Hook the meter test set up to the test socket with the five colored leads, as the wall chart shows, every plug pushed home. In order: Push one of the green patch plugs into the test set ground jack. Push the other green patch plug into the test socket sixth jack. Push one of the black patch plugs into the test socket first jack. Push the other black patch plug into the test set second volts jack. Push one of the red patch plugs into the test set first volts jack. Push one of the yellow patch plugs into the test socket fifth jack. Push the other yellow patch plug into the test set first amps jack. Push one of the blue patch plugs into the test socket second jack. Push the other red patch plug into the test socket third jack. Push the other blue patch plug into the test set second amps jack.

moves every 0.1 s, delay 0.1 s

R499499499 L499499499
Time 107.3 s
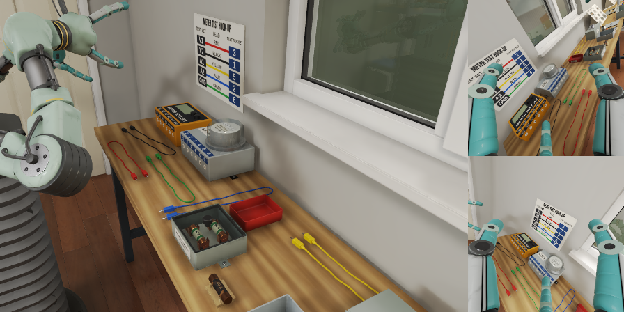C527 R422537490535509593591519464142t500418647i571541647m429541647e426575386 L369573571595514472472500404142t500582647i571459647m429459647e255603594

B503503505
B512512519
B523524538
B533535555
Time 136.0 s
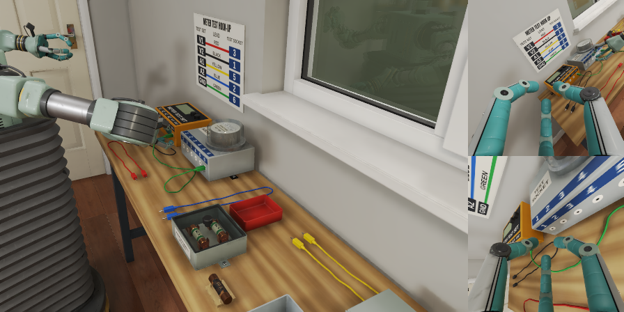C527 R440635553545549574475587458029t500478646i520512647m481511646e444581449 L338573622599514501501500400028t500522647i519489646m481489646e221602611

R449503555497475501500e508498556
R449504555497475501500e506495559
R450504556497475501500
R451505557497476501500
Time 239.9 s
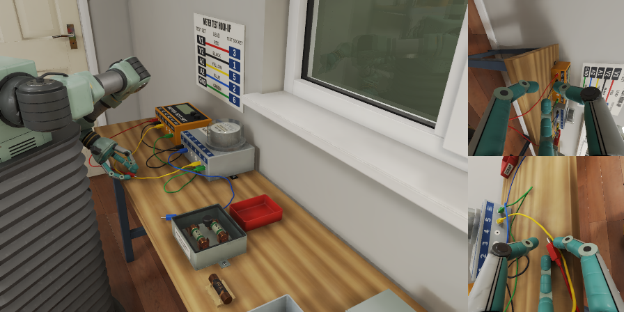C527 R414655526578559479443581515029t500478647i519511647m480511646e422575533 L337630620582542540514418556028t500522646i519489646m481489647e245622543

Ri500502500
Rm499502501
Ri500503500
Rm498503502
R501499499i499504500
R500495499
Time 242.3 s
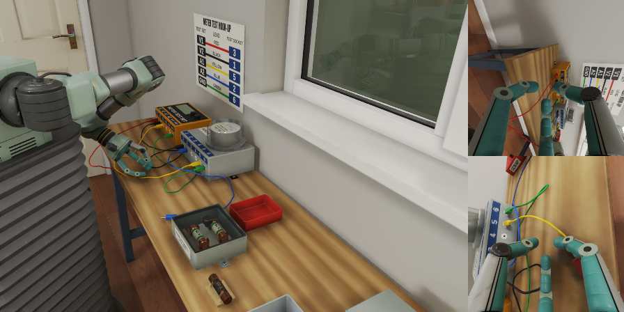C527 R427653527578559480443581514029t500478647i519512647m480511647e434573529 L337630620582542540514418556028t500522646i519489646m481489647e245622543

R482505485
R478502486
R475500492i501501500e478504508
R473500500i502502500e477504508
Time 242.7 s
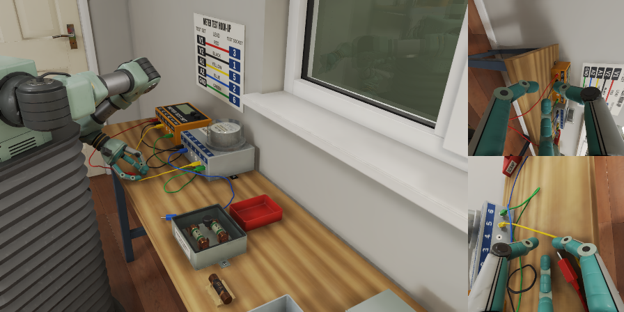C527 R422655524579559481443581514027t500478647i517509646m480510647e428575531 L337630620582542540514418556028t500522646i519489646m481489647e245622543

R472500508i503504501e475504508
R474501512i504505501m501502500e476505507
R480501510
Ri503506502m500503500
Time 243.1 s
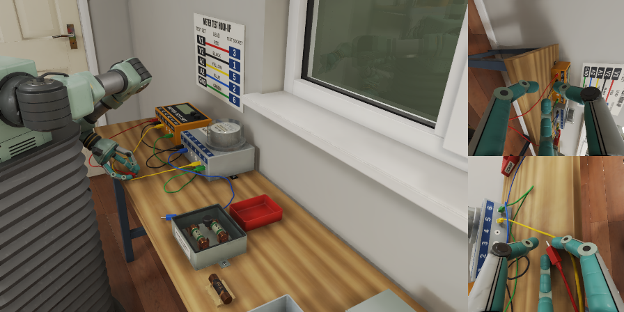C527 R414655526579558481443581514027t500478647i519508646m481509646e421576533 L337630620582542540514418556028t500522646i519489646m481489647e245622543

Ri503507502
Rm499504501
Ri502508502
Ri502509502m498505501
Rt500504500i497504501m502502501
R499501499t500505500i495502501m503500501
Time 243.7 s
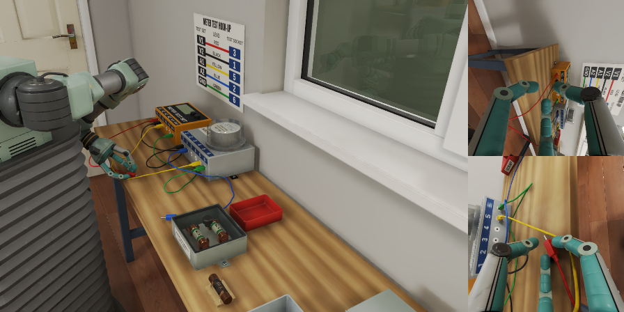C527 R413655527579558481443581513027t500478647i520508646m482509646e420576533 L337630620582542540514418556028t500522646i519489646m481489647e245622543

R499502499t500505500i495501501
Rt500505500i495500500m505499500
R500502499t500505500i495500500m505499500
Rt500505500i495500500m505499500
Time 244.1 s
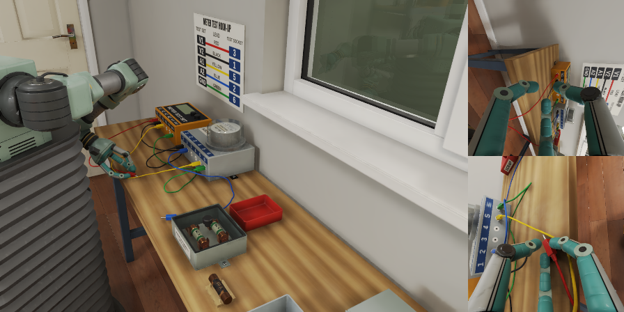C527 R413656527579559481443581514017t500484647i515505646m484507646e420576533 L336630620582542540514418556028t500522646i519489646m481489647e245622543

Rt500503500i499502500m501502500
Rt500505498i492499497m507498497
R501497499t500510495i484495492m515494492
R502484499502496499500t500515491i477491486m522490486
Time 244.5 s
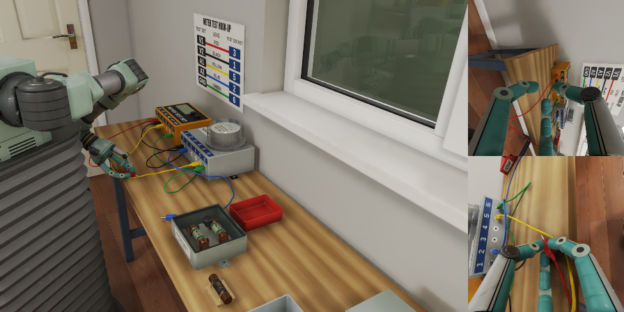C527 R412656527579559481443581514008t500491645i512503646m487505646e420577533 L337630620582542540514418556028t500522646i519489646m481489647e245622543

R504468501504492498500t500513492i477491486m523489486
R510456503507485498500e504457500
R519452506510481498500m522490486e513454496
R531458509513479501500e534462488
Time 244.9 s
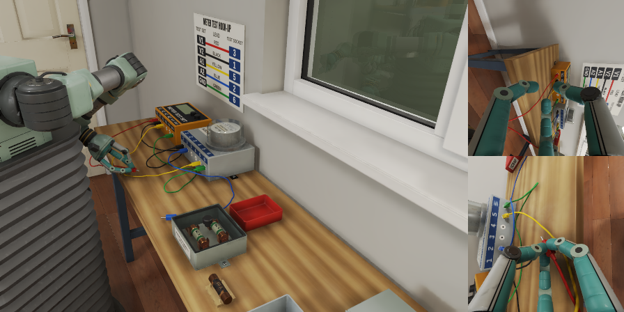C527 R413650528580558487443581513004t500495643i511502646m488504646e419570534 L337630620582542540514418556028t500522646i519489646m481489647e245622543

R543467511515478504500e554471479
R556479513515479507500e580489465
R565490513516480509500e602508447
R568502513515479508500e611533430
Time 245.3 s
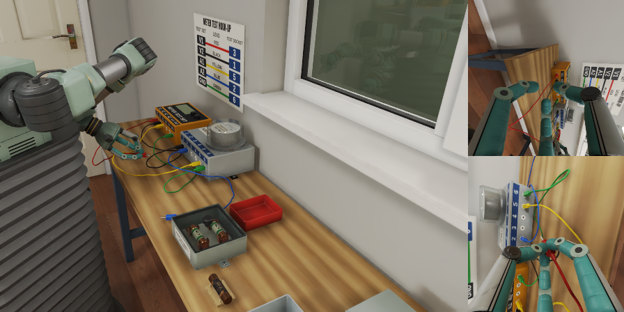C527 R424639532579560513438578510004t500495643i511502646m488504646e432560529 L336630620582542540514418556028t500522646i519489646m481489647e245622543

R565512512516478506500e607554415 Le501501501
R555517511515478500500e585563417
R544519510515478495500
R533518510513480492500e542552437
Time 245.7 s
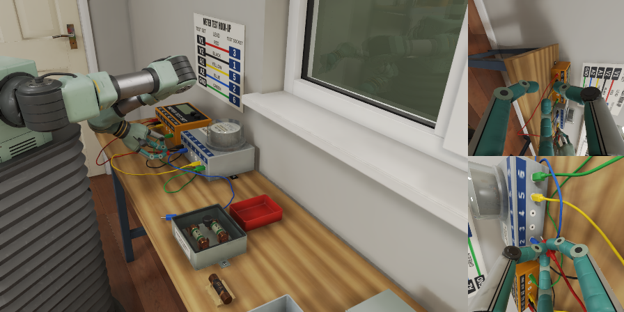C527 R442642537568563538430571507003t500495643i511502646m488504646e463571508 L337630620582542540514418556028t500522646i519489646m481489647e245622543

R525517509511483492500e529540449
R516513507e517525467
R509508503504493497500
hold
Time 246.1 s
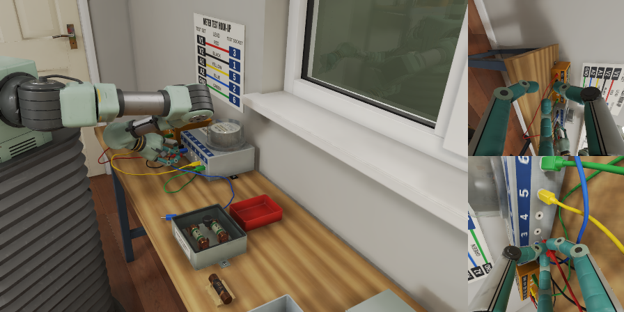C527 R451646541564553557434575504003t500495643i511502646m488504646e474584491 L337630620582542540514418556028t500522646i519489646m481489647e245622543

hold
hold
hold
R505499501502497498500t500511493i477491485m523489485
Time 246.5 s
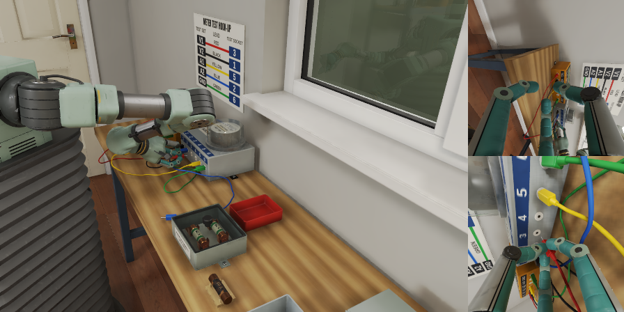C527 R452647541562551559435576503003t500495643i511502646m488504646e475585489 L337630620582542540514418556028t500522646i519489646m481489647e245622543

R509499503502495497500e506497491
R512499504502494497500t500512493i476491484e507499486
R511499504e507500486
R507500505e504502491
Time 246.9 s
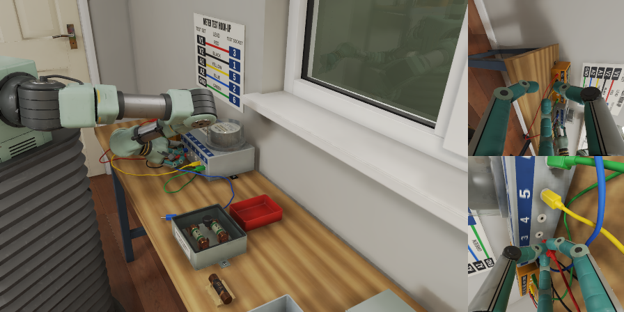C527 R455648543561548563437578501003t500495643i511501646m488504646e477585486 L337630620582542540514418556028t500522646i519489646m481489647e245622543

R505500505e502503494
R504500504e501504495
R505499502e501505493
hold
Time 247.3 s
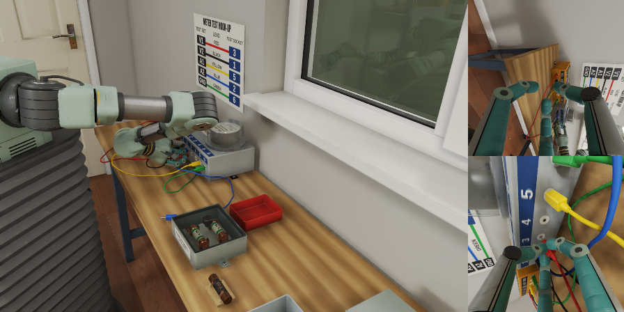C527 R456648544561548563437578501003t500495643i511502646m488504646e478586484 L337630620582542540514418556028t500522646i519489646m481489647e245622543

hold
hold
hold
hold
R504499500t500516490i471488479m528486479
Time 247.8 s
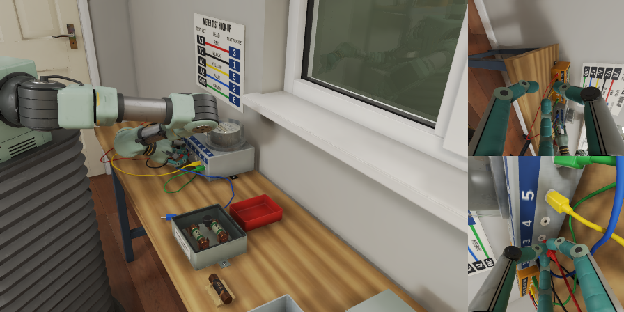C527 R457648544560548563437578501003t500495643i511502646m488504646e478587483 L337630620582542540514418556028t500522646i519489646m481489647e245622543

R506498501t500516489i470487477m530485477
R508498502t500517489i469487477
R508498503
R508499504
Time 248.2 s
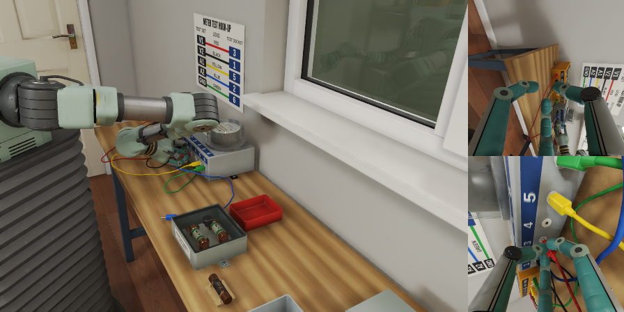C527 R458647544560548564437578501002t500496643i511502646m489505645e479586482 L337630620582542540514418556028t500522646i519489646m481489647e245622543

R509499505e502499496
R511499505e502502493
R512499506e503502492
hold
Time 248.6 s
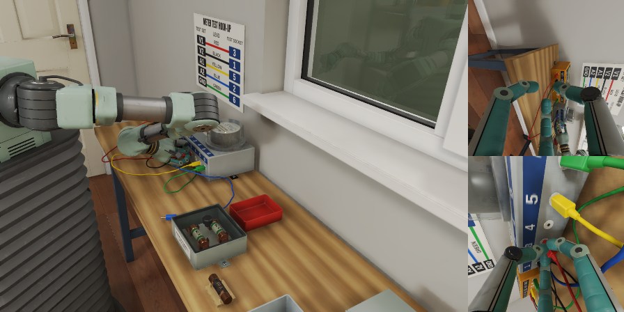C527 R459647545560549563437577501002t500497643i511502646m489505645e479586481 L336630620582542540514418556028t500522646i519489646m481489647e245622543

hold
hold
hold
R503500501501501499500t500514490i470486477
R499499498t500506495i478491485m522489485
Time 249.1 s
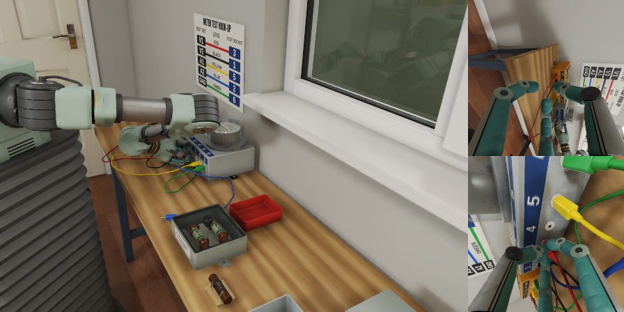C527 R459647545560549563437577500001t500498642i511503646m489505645e480586479 L336630619582541540514418556028t500522646i519489646m481489647e245622544

R498499498t500491502i495500496m505499496
R497497497501500500500t500481505i507508501m493506501
R492487492501496502500t500480504i509510501m491508501
R486477486501491504500t500487503i509510502m491508502
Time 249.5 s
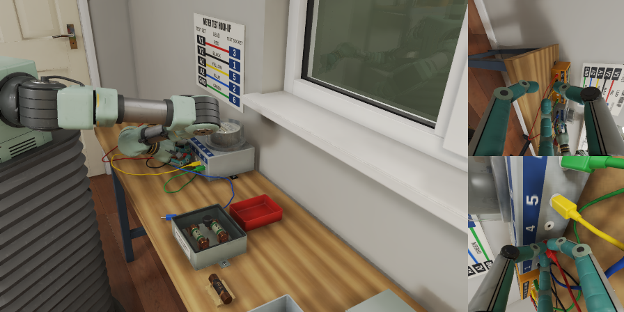C527 R459647545561548563437578501010t500489644i513504645m487505645e480588480 L337630620582542540514419556028t500522646i519489646m481489647e245622543

R488469482502485506500t500493501i505505501m495504501
R492469479503480506500i502501500m499501500e522472444
R499472479504476505500t500501500i500499500e522477423
R503477478505474503500t500501500e518484410
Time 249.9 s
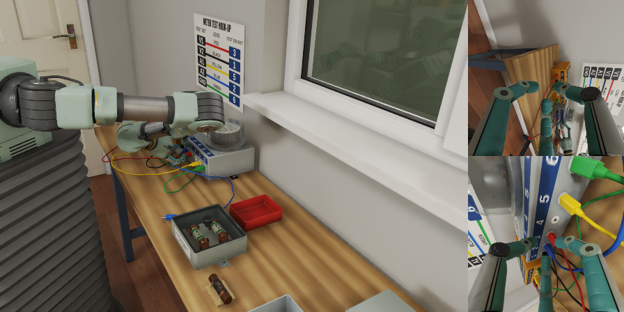C527 R456640541548550572433574493033t500476646i521513647m479512647e485580467 L337630620582542540514418556028t500522646i519489646m481489647e245622543

R505480478506472500500
R505483478506472497500
R505486477505471494500
R505489477505472493500
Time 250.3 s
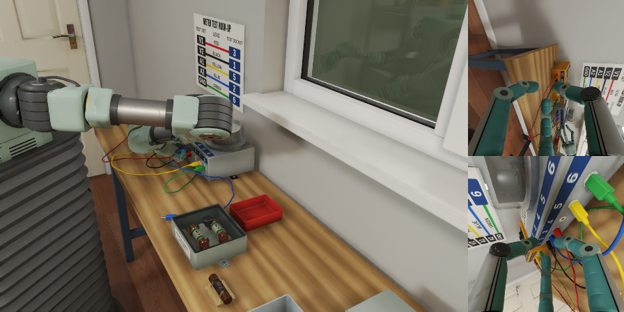C527 R457634535527546584436574480031t500477647i521512647m479512646e488576440 L337630620582542540514418556028t500522646i519489646m481489647e245622543

R505491476504472492500
R504492475504473491500
R503493474504473490500
R502494474504474489500
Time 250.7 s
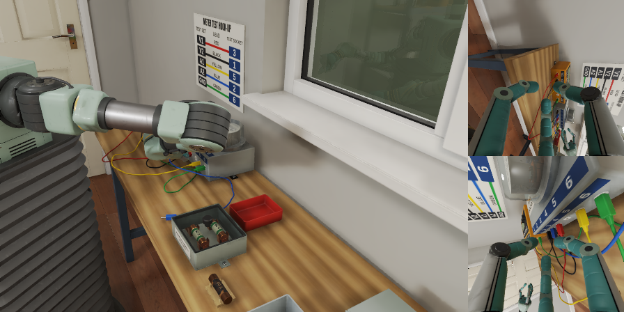C527 R457631530509542591448580468031t500477647i521512647m479512646e486574424 L337630620582542540514418556028t500522646i519489646m481489647e245622543

R502495475503475488500
R502495475503476488500
R502496477502479489500
R501498479501481490500
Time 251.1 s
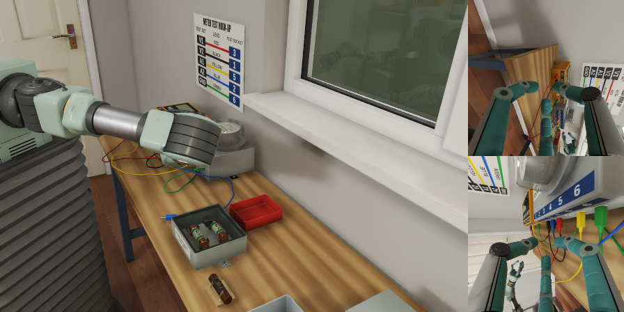C527 R458629523490538592468586461031t500477647i521512647m479512646e481574409 L337630620582542540514418556028t500522646i519489646m481489647e245622543

R500500482501484491500e484521473
R499500483501483491500
R498498481502481489500
R499497478502479488500e489510484
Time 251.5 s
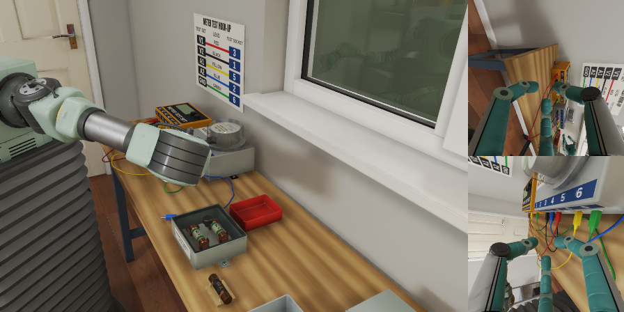C527 R458630516476539589486589457031t500477647i521512647m479512646e474580398 L337630620582542540514418556028t500522646i519489646m481489647e245622543

R499497475502477487500e492503488
R499498474502476486500e497494494
R498498474502476486500e499490496
R498498474502476486500e502485500
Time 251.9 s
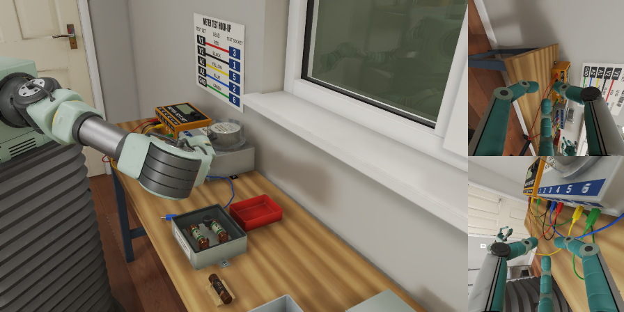C527 R458629510463541583505590458031t500477647i521512647m479512646e472581395 L337630620582542540514418556028t500522646i519489646m481489647e245622543

R497499475502476486500e503485501
R497499475501475486500
R497500475501475486500
R497501475501475486500
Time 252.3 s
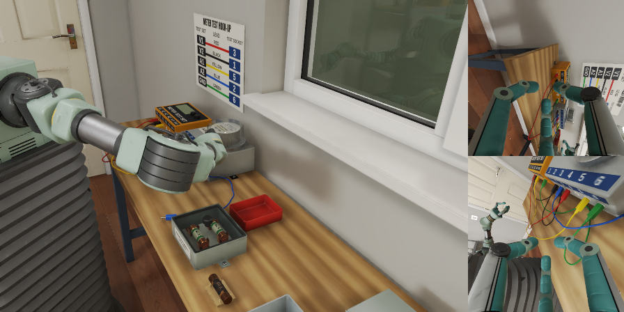C527 R457630501449547572530588464031t500477647i521512647m479512646e473577395 L337630620582542540514418556028t500522646i519489646m481489647e245622543

R497502474500475486500
R496503474500475487500
R496503474499475487500
R496503475499475488500
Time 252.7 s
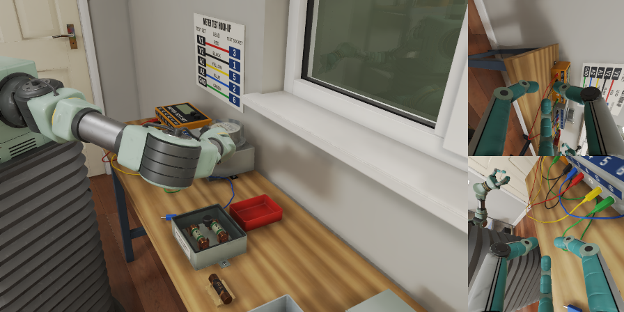C527 R456631495440553560548584474031t500477647i521512647m479512646e473576395 L337630620582542540514418556028t500522646i519489646m481489647e245622543

R496504475499474488500
R495505476498474489500
R495505476498474489500
R495506477497474490500
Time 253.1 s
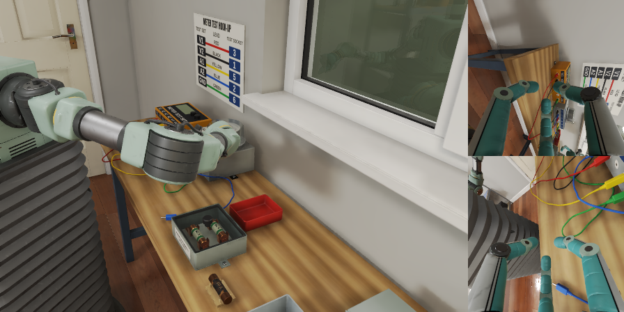C527 R454632487434561543563577488031t500477647i521512647m479512646e474574397 L337630620582542540514418556028t500522646i519489646m481489647e245622543

R495507477497473491500
R495508478496473492500
R494509478495473493500
R494510480495473494500
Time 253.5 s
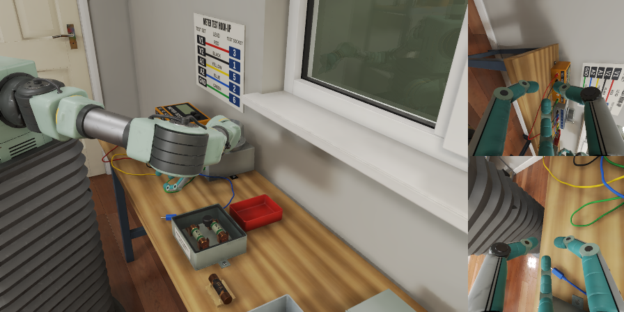C527 R453635479431570520572569506031t500477647i521512647m479512646e477573402 L337630620582542540514418556028t500522646i519489646m481489647e245622543

R494511480494473495500
R495512482493473497500
R495513484492473498500
R496515486491473500500
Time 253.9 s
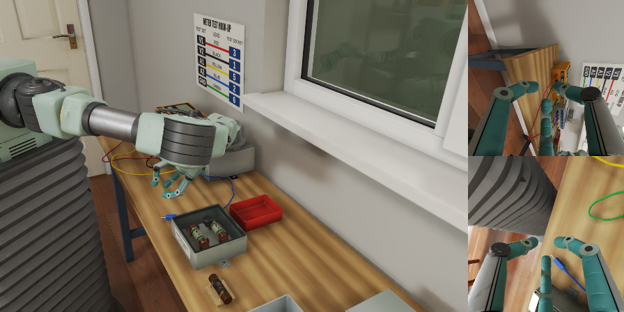C527 R451638473432574501572566520031t500477647i521512647m479512646e480572407 L337630620582542540514418556028t500522646i519489646m481489647e245622543

R497517489490474501500
R498517491490475502500e516500549
R500516494490479503500e513500548
R502512496492484503500
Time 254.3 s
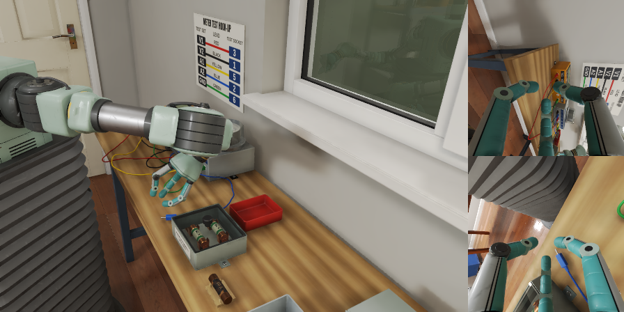C527 R451644468435571473563570533031t500477647i521512647m479512646e485572422 L337630620582542540514418556028t500522646i519489646m481489647e245622543

R502508498
R501504498497495501500
hold
hold
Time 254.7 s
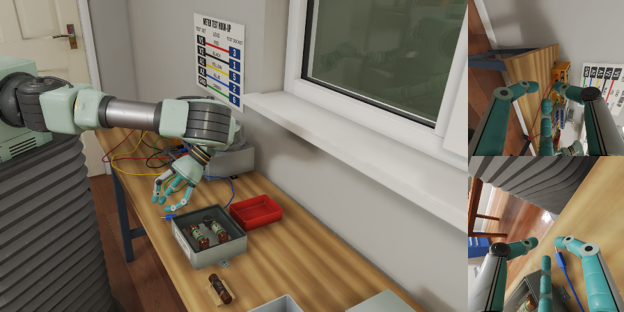C527 R451647468437568462558573535031t500477647i521512647m479512646e487572428 L337630620582542540514418556028t500522646i519489646m481489647e245622543

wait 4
R499498500
hold
hold
R499498496
R499499493
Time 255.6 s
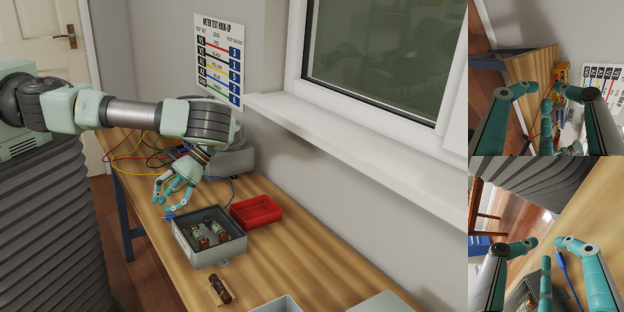C527 R451647468438568461558573535031t500477647i521512647m479512646e487572429 L337630620582542540514418556028t500522646i519489646m481489647e245622543

R500500491500501500500
R500502491
R500507494
R499511496
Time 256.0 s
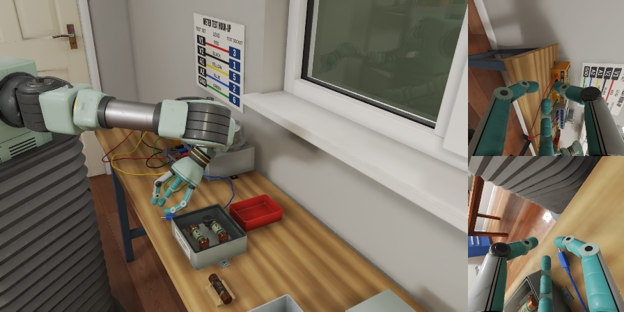C527 R451647465437568462558573535031t500477647i521512647m479512646e486572427 L337630620582542540514418556028t500522646i519489646m481489647e245622543

R499513498
R499513499
R499514499
R500515500
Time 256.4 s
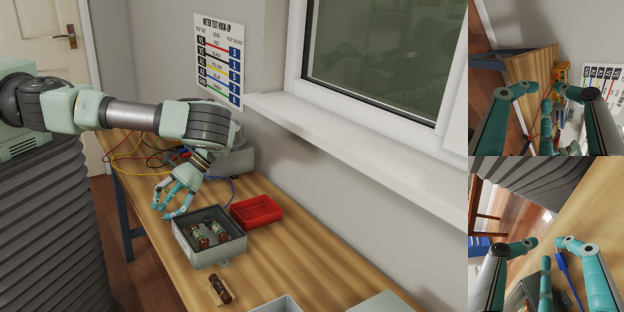C527 R451651465437568462558574535031t500477647i521512647m479512646e487573428 L337630620582542540514418556028t500522646i519489646m481489647e245622543

R504512500
R509508501
R513504501
R514501501
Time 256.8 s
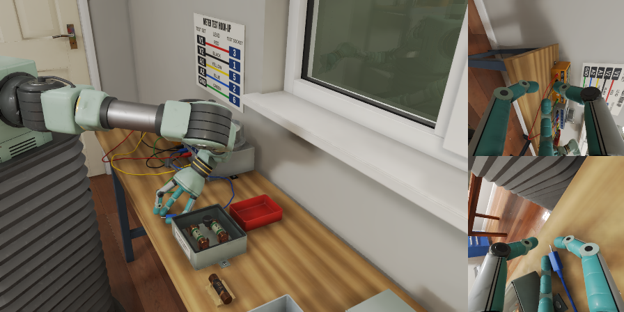C527 R453655465437568462558574535031t500477647i521511646m480511646e487574430 L337630620582542540514418556028t500522646i519489646m481489647e245622543

R515501501
R515501501i499502500m500501501
hold
R507500500
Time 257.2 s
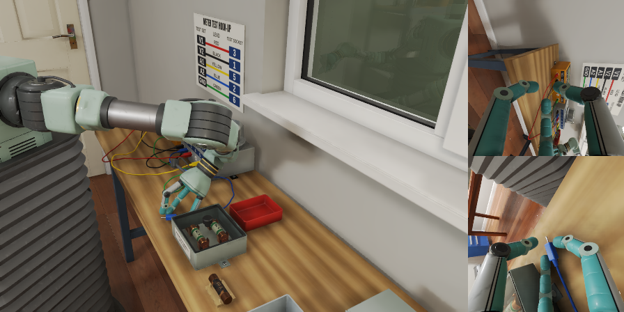C527 R457655466437568462558574535029t500477647i520510646m481510646e487574431 L337630620582542540514418556028t500522646i519489646m481489647e245622543

Ri500503501m499503501
Ri500504501
Rm498504501
R500500499i500505501
Rt500504500i496501501m503501501
R500501499t500505500i496500501m504499501
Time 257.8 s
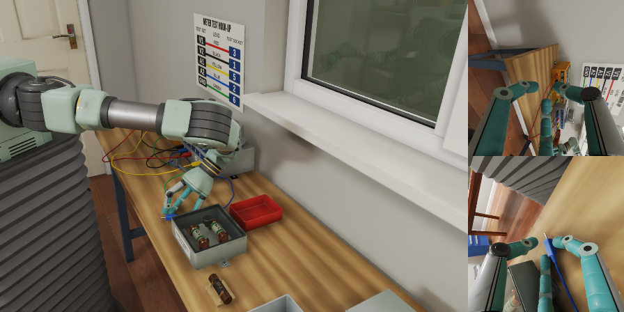C527 R458655466437568462558574535029t500477647i520510646m481510646e487574431 L337630620582542540514418556028t500522646i519489646m481489647e245622543

R500502499t500505500i495499500
R499503499t500505500i495498500m505498500
Rt500505500i495499500m505498500
R499502499t500505500i495499500m505499500
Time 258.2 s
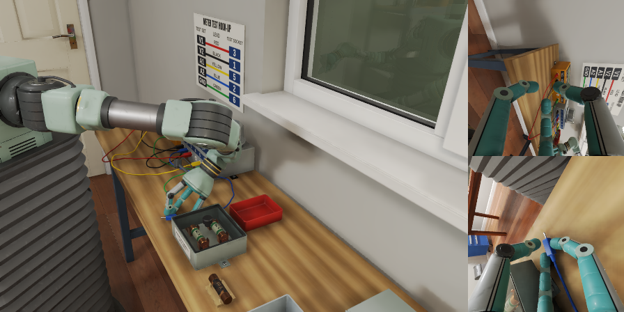C527 R458656466437568462558573535018t500483647i515507646m485507647e487575431 L337630620582542540514418556028t500522646i519489646m481489647e245622543

Rt500505500i500502500m501502500
Rt500501500i497501499m504501499
Rt500505497i490497495m511497495
Rt500511493i482493490m518493489
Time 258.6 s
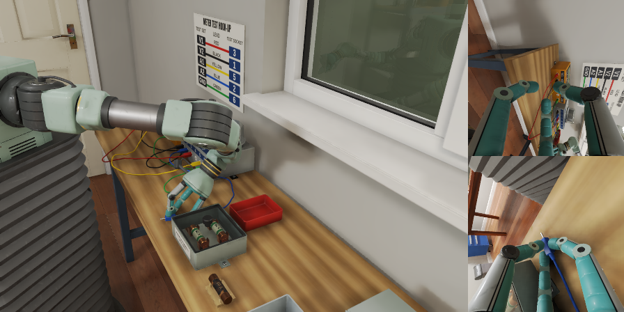C527 R458656466437568462558573535011t500488646i514505646m487504647e487575432 L337630620582542540514418556028t500522646i519489646m481489647e245622543

R498498499500501500500t500515491i477490486m523490485
R496491504500506500500t500511493i477491486
R492482510498511500500
R484475522497517501500t500508495
